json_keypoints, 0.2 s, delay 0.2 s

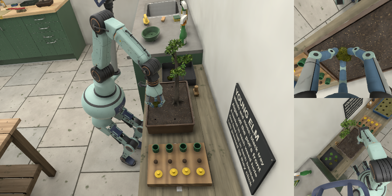R 391 -97 134, 1 -1 -100, 59 81 0, 25, tips 0 -22 146, 17 10 146, -18 10 146. Base. Camera 772 -783 911, -39 62 -68, 89 43 -12
{"arm": {"points": [389.7, -96.3, 253.5, 377.4, -115.2, 133.5, 404.1, -78.6, 133.5], "thumb": [0.0, -21.8, 146.2], "index": [17.5, 9.8, 146.2], "middle": [-17.7, 10.0, 145.9]}, "base": [0.0, 0.0, 0.000]}

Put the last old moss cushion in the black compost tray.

{"arm": {"points": [353.6, -32.2, 263.0, 348.7, -51.7, 142.7, 366.9, -12.3, 143.5], "thumb": [0.0, -20.7, 145.9], "index": [15.9, 9.3, 145.9], "middle": [-17.2, 9.9, 146.1]}}
